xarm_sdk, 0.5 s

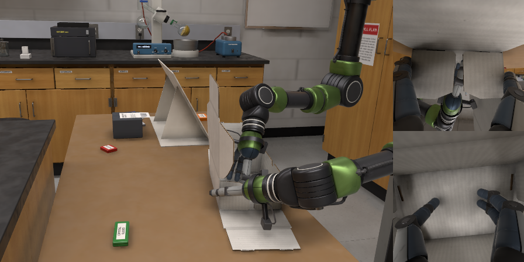R 461 -11 22, 24 -5 -97, -5 -100 4, 71, tips 0 -45 146, 12 42 146, -12 43 147. L 450 99 38, -1 -85 -53, 100 -4 6, 126, tips 0 92 135, 12 -88 140, -12 -95 135. Base. Camera 692 947 464, -12 -95 -29, -99 11 3
right.set_servo_cartesian([461.5, -11.2, 21.8, 177.8, -14.1, -2.5])
right.set_gripper_position(476)
right.move_thumb(0.0, -45.2, 145.6)
right.move_index(11.5, 42.4, 146.4)
right.move_middle(-11.5, 42.8, 147.1)
left.set_servo_cartesian([450.2, 99.0, 38.5, 173.8, 57.9, 82.3])
left.set_gripper_position(850)
left.move_thumb(0.0, 92.4, 135.5)
left.move_index(11.5, -88.0, 140.2)
left.move_middle(-11.5, -95.0, 134.9)
base.move(0.0, 0.0, 0.0)

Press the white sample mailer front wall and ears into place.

right.set_servo_cartesian([463.5, -11.4, 20.6, 178.1, -14.0, -2.5])
right.set_gripper_position(462)
right.move_thumb(0.0, -44.9, 145.7)
right.move_index(11.5, 42.8, 146.4)
right.move_middle(-11.5, 38.6, 148.3)
left.set_servo_cartesian([450.8, 95.9, 35.9, 173.9, 57.9, 82.4])
left.move_thumb(-2.0, 87.9, 138.2)
left.move_index(11.5, -79.1, 145.2)
left.move_middle(-11.5, -88.5, 139.3)
